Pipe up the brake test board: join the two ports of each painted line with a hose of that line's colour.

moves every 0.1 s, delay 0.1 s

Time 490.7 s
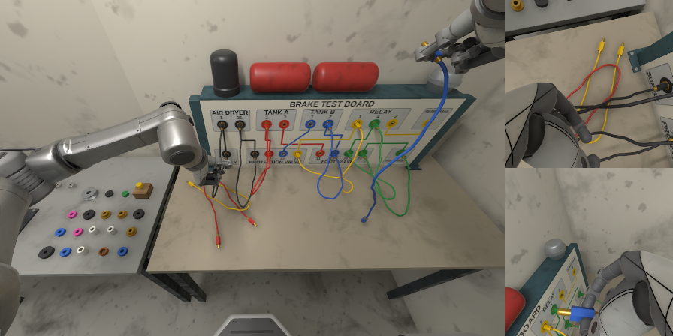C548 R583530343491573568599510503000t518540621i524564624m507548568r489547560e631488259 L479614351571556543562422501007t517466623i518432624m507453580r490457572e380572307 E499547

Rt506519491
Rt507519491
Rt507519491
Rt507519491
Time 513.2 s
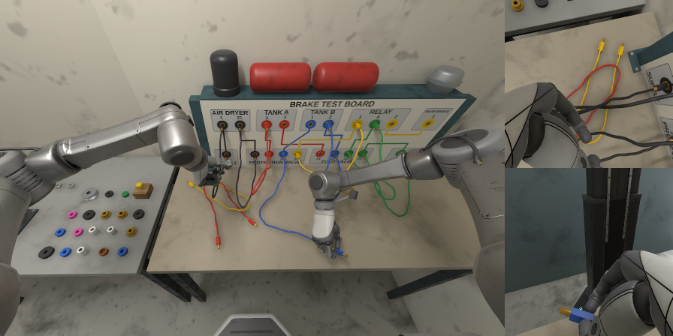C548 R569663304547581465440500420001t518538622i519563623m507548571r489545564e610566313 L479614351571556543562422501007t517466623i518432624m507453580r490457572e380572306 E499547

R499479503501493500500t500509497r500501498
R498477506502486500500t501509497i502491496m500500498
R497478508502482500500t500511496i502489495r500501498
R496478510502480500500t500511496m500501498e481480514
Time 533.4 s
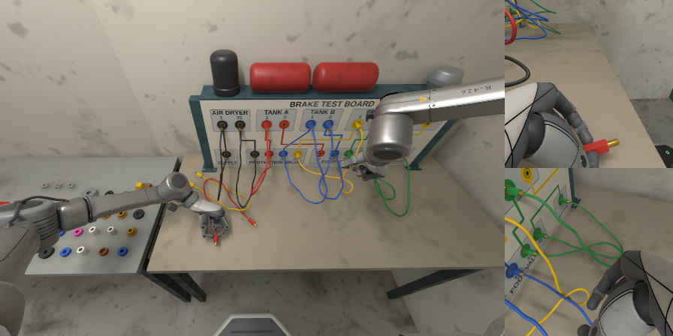C548 R579614351465583544592539500010t517532622i518569624m507547580r489543571e629513290 L468664319511581443402500482001t518463622i519437623m507453571r490456563e378593294 E499547

Lt500493498i501507498r499499499
Lt500493498i501507497
Lt500492497i501508496m500500499r500499499
Lt500490497i502509496r500499499
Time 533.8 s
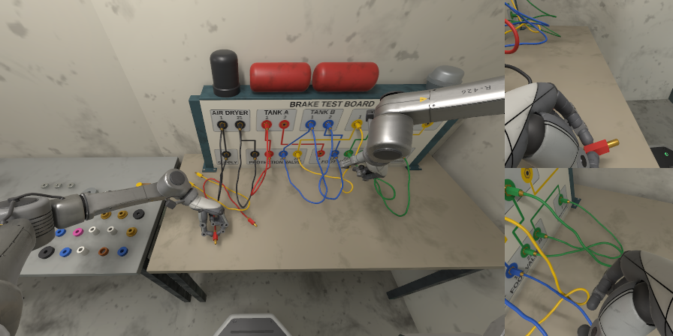C548 R579614351465583544592539500010t517532622i518569624m507547580r489543571e629513290 L467663319511581443402500482002t518463622i519438623m507452570r489455562e377592294 E499547

Lt500490497
Lt500490497m500499499r500499499
Lt499491497
L500493499t499491496
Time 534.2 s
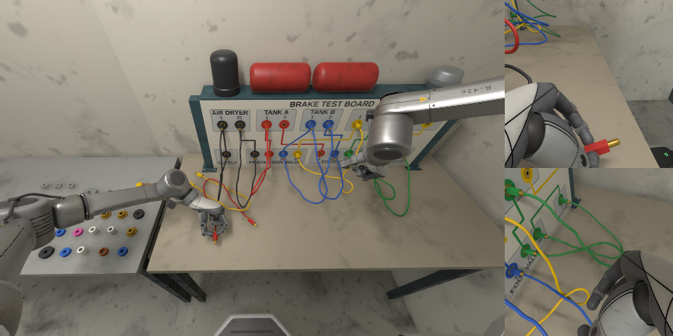C548 R579614351465583544592539500010t517532622i518569624m507547580r489543571e629513290 L467663319511581442402500482001t518462622i520438623m507451568r489453561e378592294 E499547

L500482499t499491496
L500473500499505500500t499491496
L501472501497512500500t499489496i501510495
L502473501496517500500t499487495i501512494
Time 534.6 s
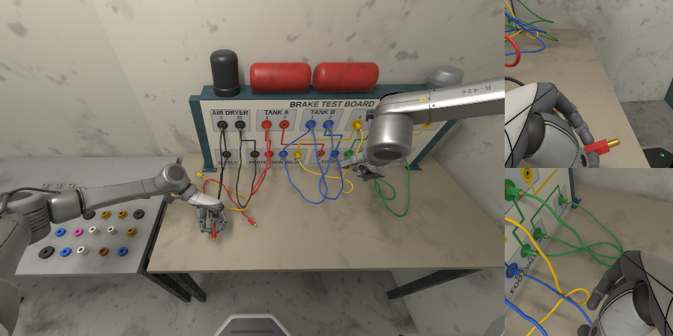C548 R579614351465583544592539500010t517532622i518569624m507547580r489543571e629513290 L467655319508581441401500486002t518462622i520438623m507451568r489453561e377589295 E499547

L503474502495519500500t499485494i502514493
L503473501495520500500t499483493i503516491
L503473501495520501500t499482493i503517491
L503472501495520502500t499481492
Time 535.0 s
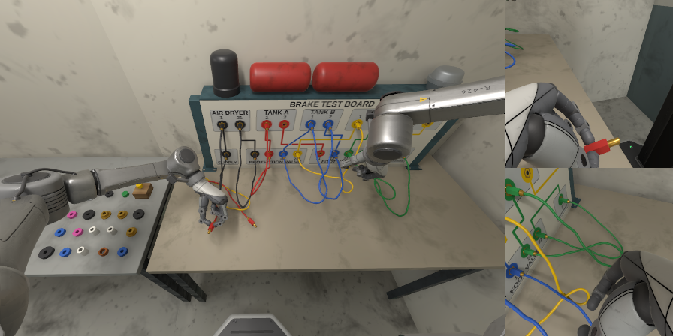C548 R579614351465583544592539500010t517532622i518569624m507547580r489543571e629513289 L468645320492577436401500513001t518462622i523439623m507451568r489453561e384584304 E499547

L503472501495520502500t500480491i498516491
L503471501495520502500t500479491
L503471500495520502500t500479490i500518489
L503470501495520503500t500479490i503519488
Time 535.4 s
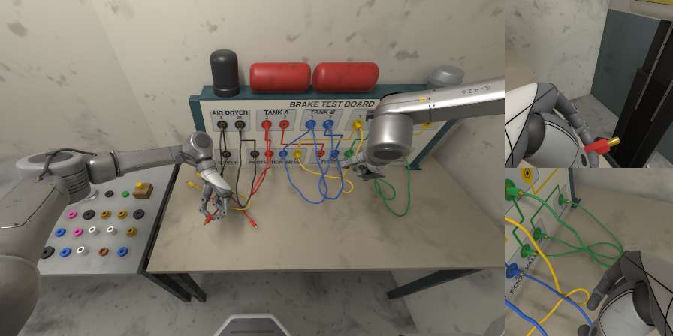C548 R579614351465583544592539500010t517532622i518569624m507547580r489543571e629513289 L468631321469571437410499543001t518462623i519439623m507451568r489453561e397577316 E499547

L503471500495520504500t500478490
L503470500496520504500t500478490
L503470500496520503500t499479490e531480518
L503469500496520504500t499479490e531469518
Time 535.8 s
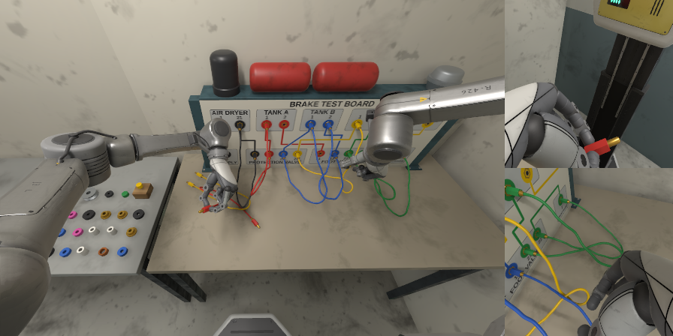C548 R579614351465583544592539500010t517532622i518569624m507547580r489543571e629513289 L468619321449566445426499567001t518462622i520439623m507451568r489453561e408570323 E499547

L503469500497520504500t499479490e533462518
L503469500497520504500t498481492i502517490e533459515
L502469499497520504500t498487494i501512493m500500499r500500499e536458514
Re499502502 L502469499498519505500t497490496i500509496e535458510
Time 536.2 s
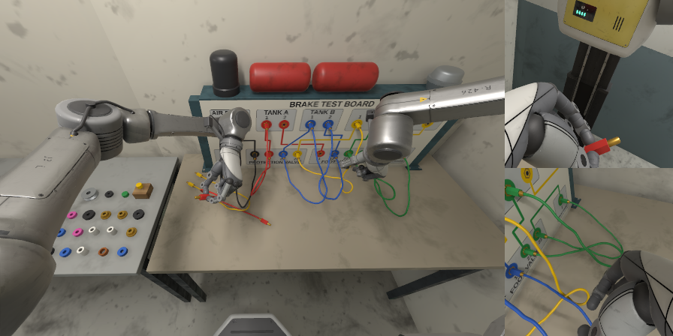C548 R579614351465583544592539500010t517532622i518569624m507547580r489543571e629513289 L469608322433561457445498583001t518462622i521439624m507451568r489453560e418558328 E499547

L502468500498519505500t497490496e535456507
Re499501502 L501468499498519505500t497489496e539450503
L501468499499520505500t497489496i502509495e545444499
L501469499499520505500t497489496e546443493
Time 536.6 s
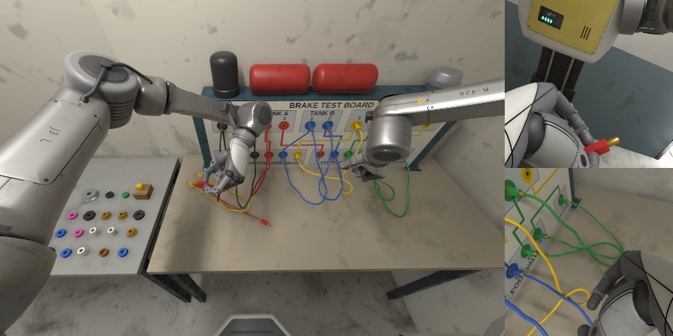C548 R579614351465583544592539500010t517532622i518569624m507547580r489543571e629513290 L469595323420554476470498595002t517463623i519439624m507451567r489453560e432538331 E499547

L502467499499519505500t496487495i502511494e546444488
L501469498500519505500t496488495i502510495e544449484
L500468499500520505500t496487495i502511494e541454481
L500468499501520505500t497488495i502510495e537459479
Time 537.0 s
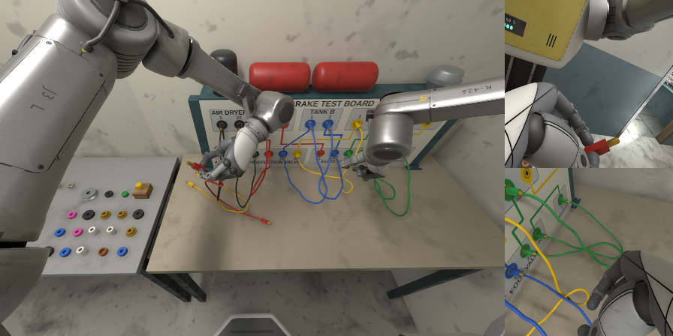C548 R579614351465583544592539500010t517532622i518569624m507547580r489543571e629513289 L470582324412548499498497600001t517463623i520439623m507451567r489453560e449514326 E499547

L500469499501519505500t497486494i502512493e533463477
L500470498501519505500t497484493i503514492e528467477
L500470498501519505500t497482492i503516491m500500501e523470477
L499470498502520505500t497483493i501514492e521469474
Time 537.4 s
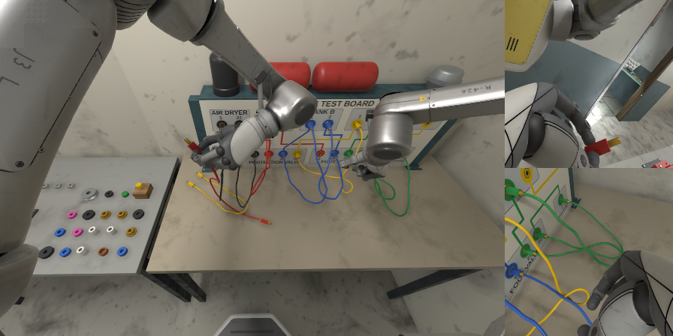C548 R579614351465583544592539500010t517532622i518569624m507547580r489543571e628513290 L470567326413541528529497596001t518462622i522439623m507451567r489453560e464494314 E499547

L499470498502520505500t496486494i500512494e520468472
L499470498503519504500t496484493i502514492e517469471
L499470498503519504500t497482492e513471471
L498471499503519504500t497480491i502517490e510473470
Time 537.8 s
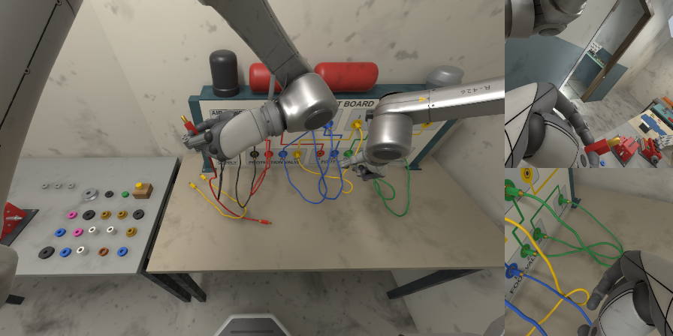C548 R579614351465583544592539500010t517532622i518569624m507547580r489543571e628513290 L470555327422534553555496583001t518462622i519439623m507451568r489453560e471480301 E499547

L498472499503519504500t497478490i504520488e508473469
L498472498504519504500t497478490e510472463
L498472498504519503500t497478490i502519488e506473463
L498473498504519503500t497478490e498476467
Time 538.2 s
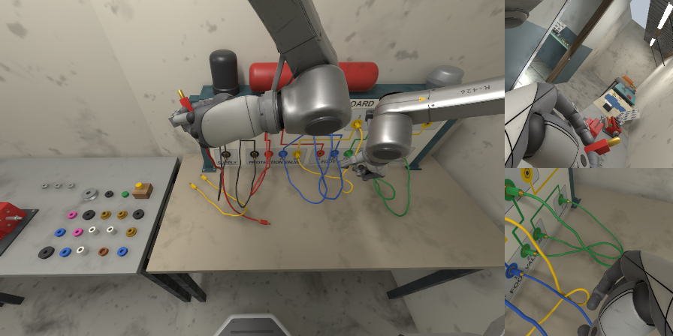C548 R579614351465583544592539500010t517532622i518569624m507547580r489543571e628513290 L470543328438527574576496565001t518462622i520439623m507451568r489453560e473468286 E499547

L497474498504519503500t497478490e491479473
L496475499504520502500t496484493i501514492m500500499
L496475499505519502500t495486494i500512494e480482482
L496476499505519502500t496490496i500508496
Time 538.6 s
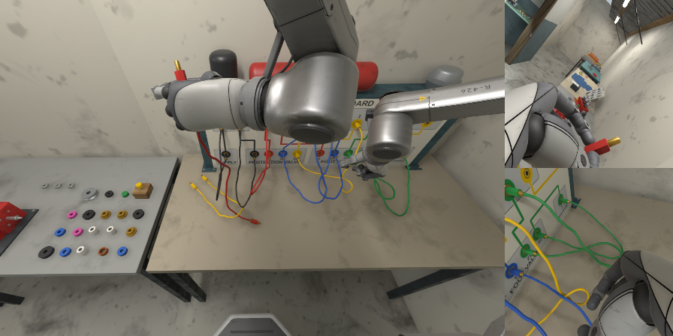C548 R579614351465583544592539500010t517532622i518569624m507547580r489543571e628513290 L471533329461520590591496540001t518462622i519439623m507451567r489453560e467459276 E499547

L496476499505519502500t496489496i501510495
L496477499505519501500t496490496i502509495
L496478498505519500500t496489496
L496479498505519500500t496489496e467489485
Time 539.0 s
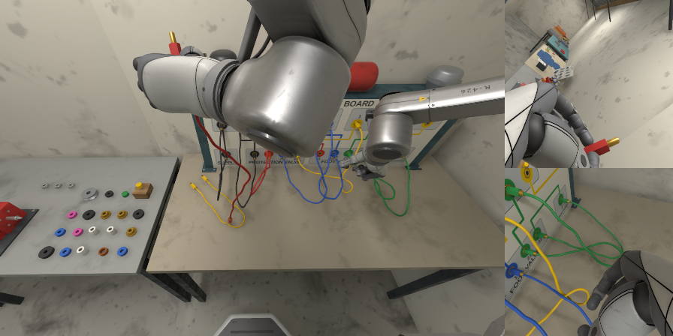C548 R579614351465583544592539500010t517532622i518569624m507547580r489543571e628513290 L471524330484514598598496517002t517463623i519439623m507451567r489453560e459454269 E499547

L496480499505520500500t496489496e459493494
L495479499504516500500t496489496e461495494
L496477500503508500500t497488495i502510495m500500501e470495489
L499480499502503500500t496489496i501509496
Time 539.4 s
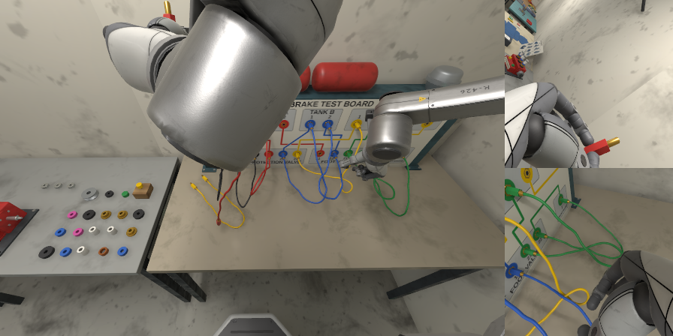C548 R579614351465583544592539500010t517532622i518569624m507547580r489543571e629514290 L471514330509508599600495492002t517463623i520439623m507451567r489453560e441449262 E499547

Lt496489496
L500496498500500500500t496489496
Lt496489495i502509495
Lt496489495
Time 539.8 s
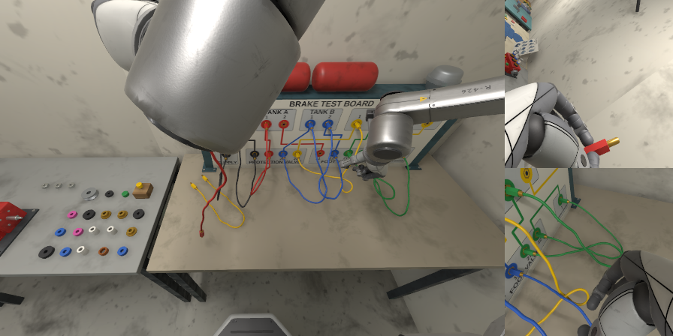C548 R579614351465583544592539500010t517532622i518569624m507547580r489543571e628513290 L471511330509507599599496491002t517463623i519439623m507451568r489453560e438449260 E499547

Lt496489495
Lt496489496
Lt496489496
L499500497t496489496
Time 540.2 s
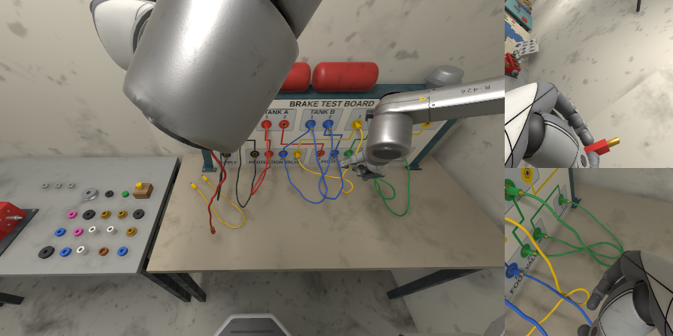C548 R579614351465583544592539500010t517532622i518569624m507547580r489543571e629513290 L471511330509507599599495491002t517463622i519439623m507451568r489453560e439449260 E499547

L498500497t496489496
Lt496489496
Lt496489496
Lt496489496
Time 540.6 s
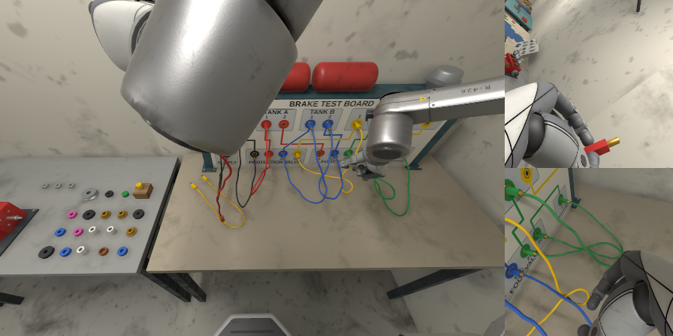C548 R579614351465583544592539500010t517532622i518569624m507547580r489543571e629513290 L470512330509507599599495491002t517463622i519439623m507451568r489453560e439449260 E499547

Lt496489496
Lt496489496
Lt496489496
Lt496489496
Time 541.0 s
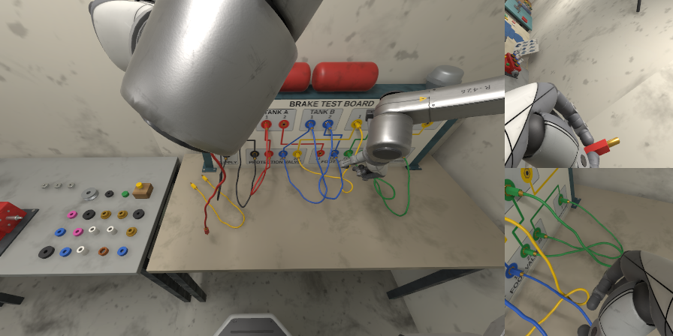C548 R579614351465583544592539500010t517532622i518569624m507547580r489543571e629513290 L470512330509507599599495491002t517463622i519439623m507451568r489453560e439449260 E499547

Lt496489496
Lt496489496
Lt496489496
Lt496489496
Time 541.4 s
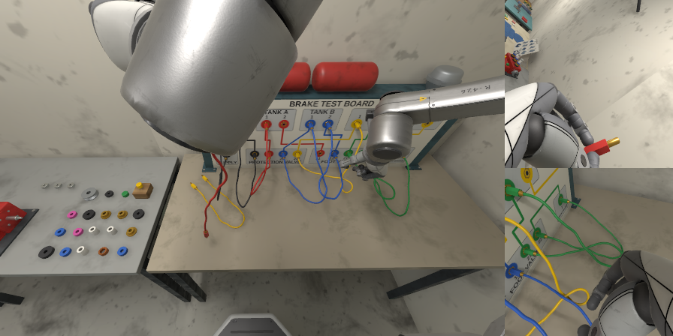C548 R579614351465583544592539500010t517532622i518569624m507547580r489543571e629513290 L470512330509507599599495491002t517463622i519439623m507451568r489453560e439449260 E499547

Lt496489496
Lt496489496
Lt496489496
Lt496489496
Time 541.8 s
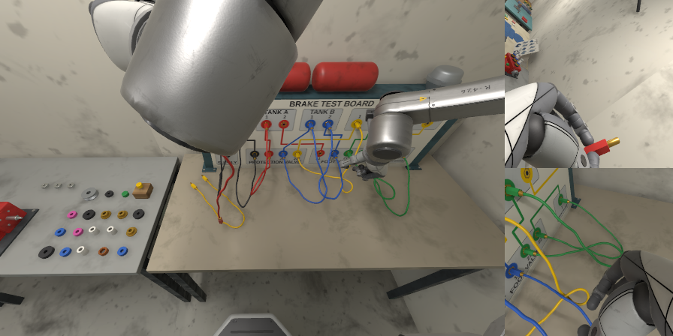C548 R579614351465583544592539500010t517532622i518569624m507547580r489543571e629513290 L470512330509507599599495491002t517463623i519439623m507451568r489453560e439449260 E499547

Lt496489496
Lt496489496
Lt496489496
Lt496489496
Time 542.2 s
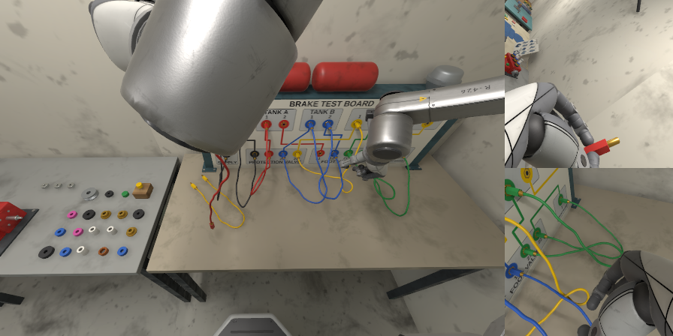C548 R579614351465583544592539500010t517532622i518569624m507547580r489543571e629513290 L470512330509507599599495491002t517463623i519439623m507451568r489453560e439449260 E499547

Lt496489496
Lt496489496
Lt496489496
Lt496489496
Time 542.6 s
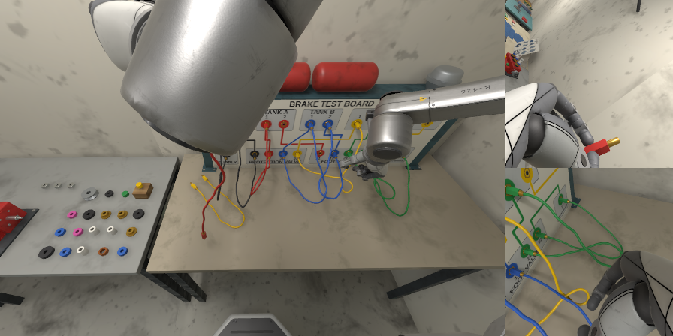C548 R579614351465583544592539500010t517532622i518569624m507547580r489543571e629513290 L470512330509507599599495491002t517463623i519439623m507451568r489453560e439449260 E499547

Lt496489496
Lt496489496
Lt496489496
Lt496489496
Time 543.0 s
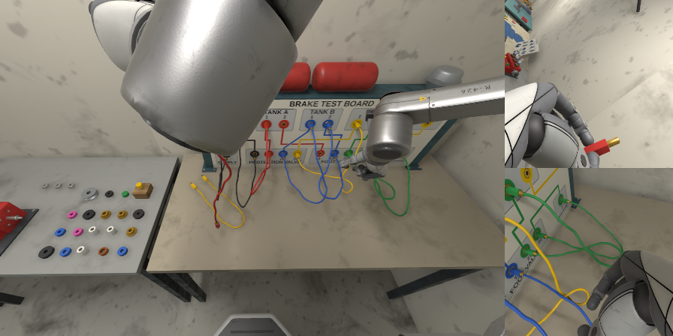C548 R579614351465583544592539500010t517532622i518569624m507547580r489543571e629513290 L470512330509507599599495491002t517463623i519439623m507451568r489453560e439449260 E499547

Lt496489496
Lt496489496
Lt496489496
Lt496489496
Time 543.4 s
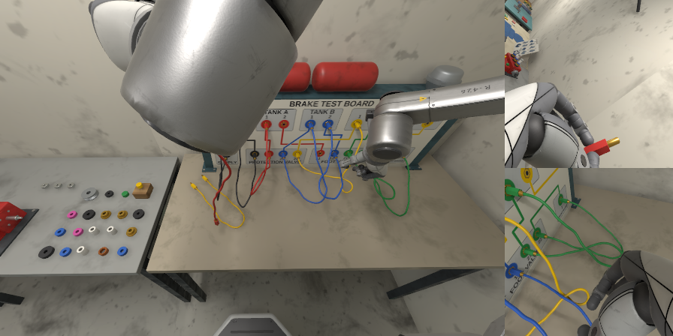C548 R579614351465583544592539500010t517532622i518569624m507547580r489543571e629513290 L470512330509507599599495491002t517463623i519439623m507451568r489453560e439449260 E499547

Lt496489496
Lt496489496
Lt496489496
R496499499 Lt496489496
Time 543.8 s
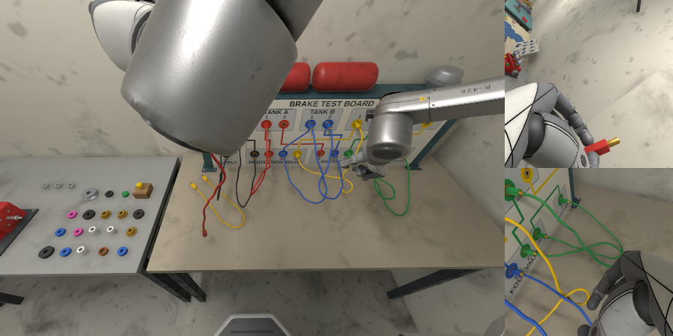C548 R579614351465583544592539500010t517532622i518569624m507547580r489543571e629513290 L470512330509507599599495491002t517463623i519439623m507451568r489453560e439449260 E499547

R489499499 Lt496489496
R479499498 Lt496489496
R469499498 Lt496489496
R467499499 Lt496489496
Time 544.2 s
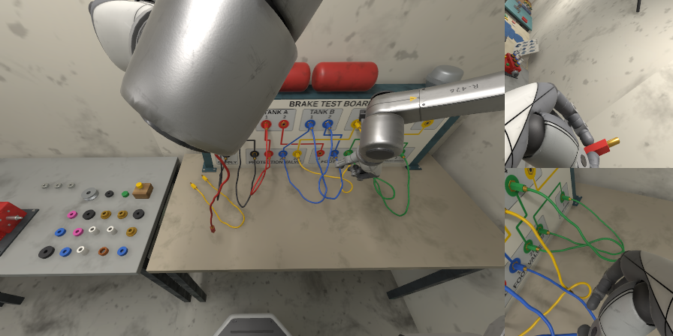C548 R571614351465583544592539500010t517532622i518569624m507547580r489543571e624514296 L470512330509507599599495491002t517463623i519439623m507451568r489453560e438449260 E499547

R473499499 Lt496489496
R483499498 Lt496489496
R492499498 Lt496489496
Lt496489496
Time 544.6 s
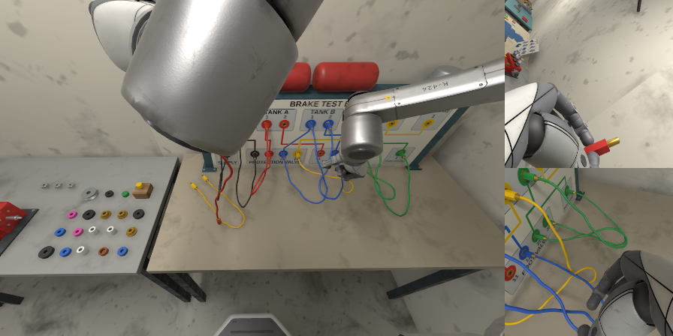C548 R564614351465583544592539500010t517532622i518569624m507547580r489543571e620514301 L471512330509507599599495491002t517463623i519439623m507451568r489453560e439449260 E499547

Lt496489496
Lt496489496
Lt496489496
Lt496489496
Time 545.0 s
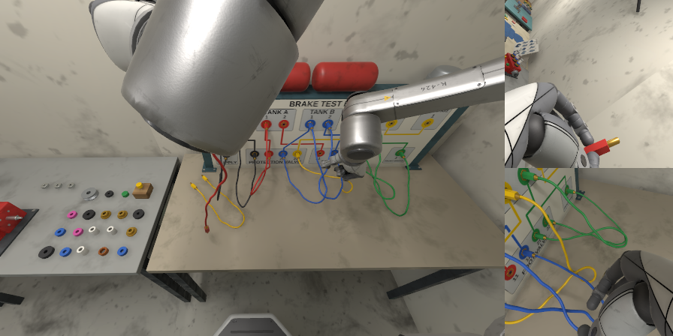C548 R564614351465583544592539500010t517532622i518569624m507547580r489543571e619514301 L471512330509507599599495491002t517463623i519439623m507451568r489453560e439449260 E499547

R498498499 Lt496489496
R498498499 Lt496489496
Lt496489496
Lt496489496
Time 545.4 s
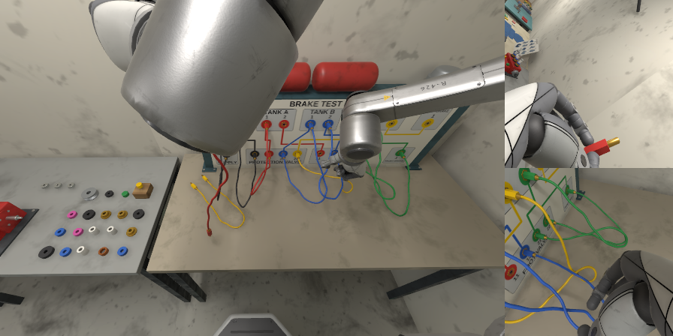C548 R564613351465583544592539500010t517532622i518569624m507547580r489543571e619514301 L471512330509507599599495491002t517463623i519439623m507451568r489453560e439449260 E499547

Lt496489496
Lt496489496
R499499499 Lt496489496
Lt496489496
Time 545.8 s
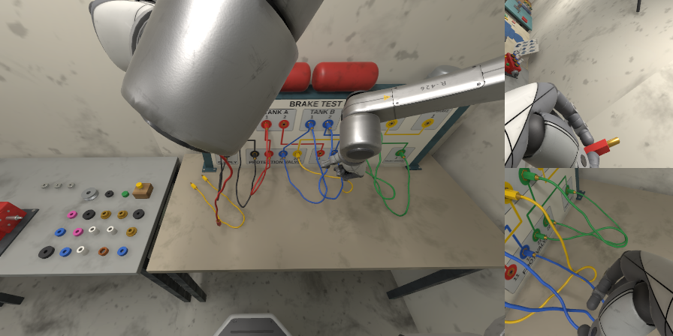C548 R564613351465583544592539500010t517532622i518569624m507547580r489543571e619514301 L471512330509507599599495491002t517463623i519439623m507451568r489453560e439449260 E499547

Lt496489496
Lt496489496 B500497500
Lt496489496 B500490500
Lt496489496 B500481500
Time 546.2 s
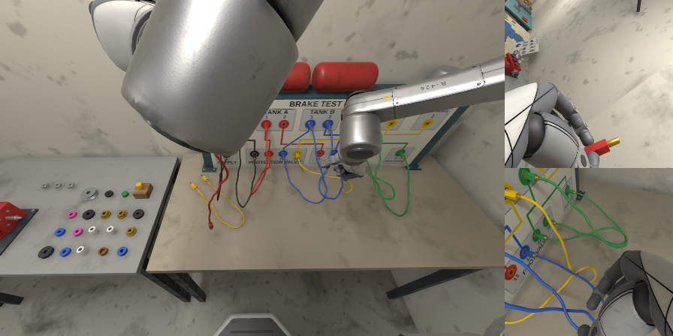C548 R564613351465583544592539500010t517532622i518569624m507547580r489543571e619514301 L471512330509507599599495491002t517463623i519439623m507451568r489453560e439449260 E499547

Lt496489496 B500472500
Lt496489496 B500463500
Lt496489496 B500456500
Lt496489496 B500450500
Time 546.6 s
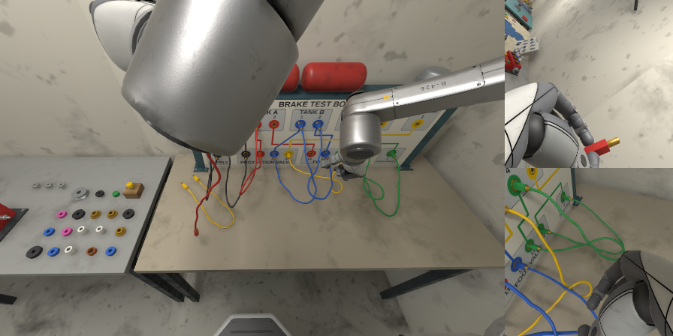C548 R564613351465583544592539500010t517532622i518569624m507547580r489543571e620514301 L471512330510507599599495491002t517463623i519439623m507451568r489453560e440449260 E499547

Lt496489496 B500444500
Lt496489496 B500439501
Lt496489496 B500436501
Lt496489496 B500434500
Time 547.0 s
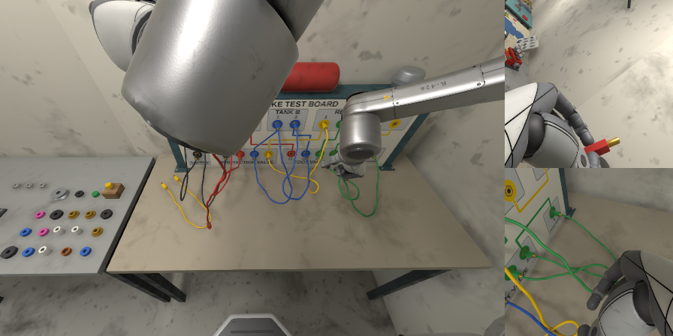C548 R564613351465583544592539500010t517532622i518569624m507547580r489543571e616514301 L471512330509507599599495491002t517463623i519439623m507451568r489453560e436449260 E499547

Lt496489496 B500434500
Lt496489496 B500434500
Lt496489496 B501435500
Lt496489496 B501437500
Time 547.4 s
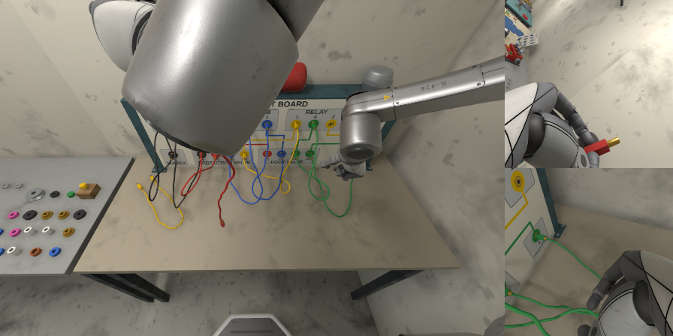C548 R564614352465583544592539500010t517532622i518569624m507547580r489543571e619514301 L471512330509507599599495491002t517463623i519439623m507451568r489453560e438449260 E499547

Lt496489496 B500441500
Lt496489496 B500447500
Lt496489496 B500453500
Lt496489496 B500460500
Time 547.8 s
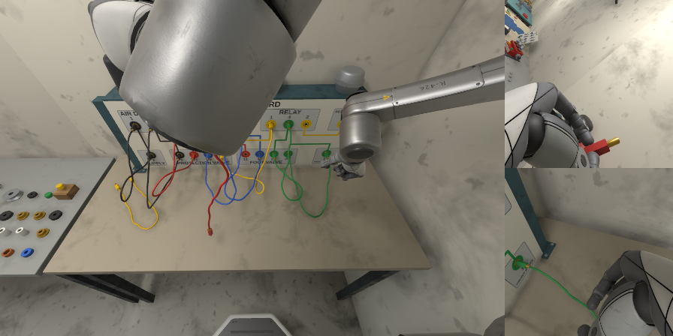C548 R563614351465583544592539500010t517532622i518569624m507547580r489543571e618514301 L470511330509507599599496491002t517463623i519439623m507451568r489453560e437449260 E499547

Lt496489496 B500468500
Lt496489496 B500476500
Lt496489496 B500485500
Lt496489496 B500493500
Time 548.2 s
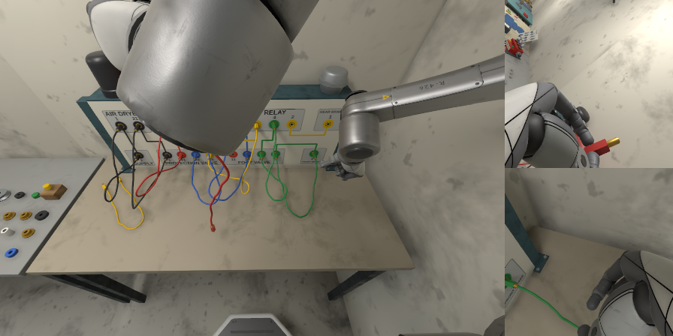C548 R563614352465583544592539500010t517532622i518569624m507547580r489543571e617514301 L470512330509507599599495491002t517463623i519439623m507451568r489453560e436449260 E499547

Lt496489496
Lt496489496
Lt496489496
Lt496489496
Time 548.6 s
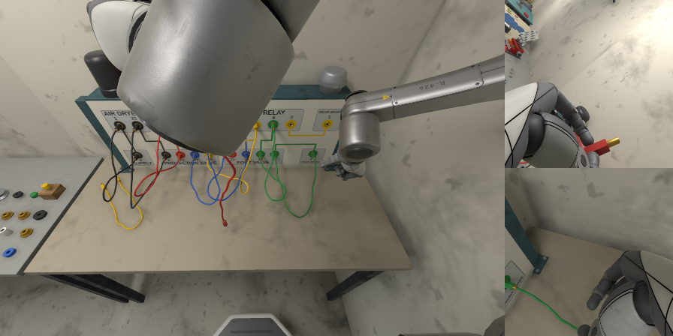C548 R564613351465583544592539500010t517532622i518569624m507547580r489543571e620514301 L470512330509507599599495491002t517463623i519439623m507451568r489453560e439449260 E499547

Lt496489496
Lt496489496
Lt496489496
Lt496489496
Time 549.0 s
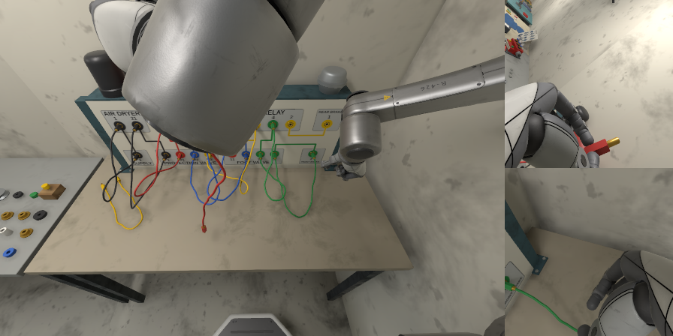C548 R564614351465583544592539500010t517532622i518569624m507547580r489543571e619514301 L471512330509507599599496491002t517463623i519439623m507451568r489453560e439449260 E499547

Lt496489496
Lt496489496
Lt496489496
Lt496489496
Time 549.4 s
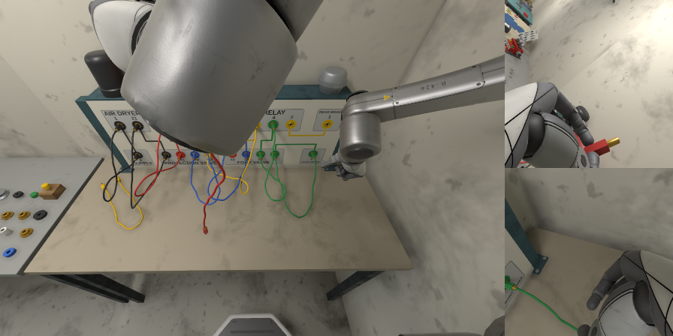C548 R564613351465583544592539500010t517532622i518569624m507547580r489543571e619514301 L471512330509507599599495491002t517463623i519439623m507451568r489453560e439449260 E499547

Lt496489496
Lt496489496
Lt496489496
Lt496489496
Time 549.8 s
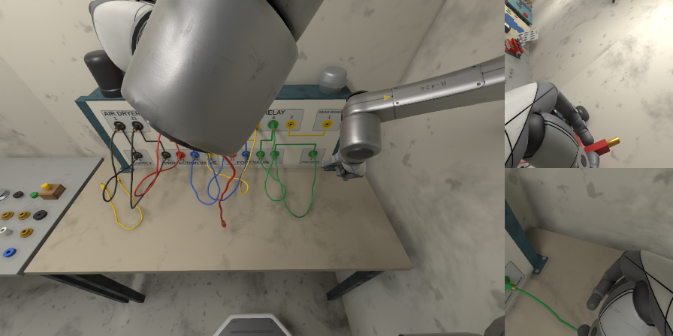C548 R564614351465583544592539500010t517532622i518569624m507547580r489543571e619514301 L471512330509507599599495491002t517463623i519439623m507451568r489453560e439449260 E499547

Lt496489496
Lt496489496
Lt496489496
Lt496489496
